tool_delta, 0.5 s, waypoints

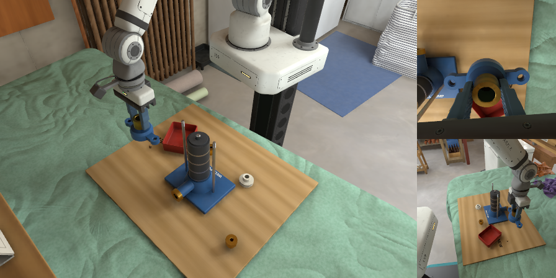R -186 558 622, 0 100 0, -75 0 66, 36. Camera 1538, 0 71 70, 100 0 0

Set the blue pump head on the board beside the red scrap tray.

R506518601500500499464
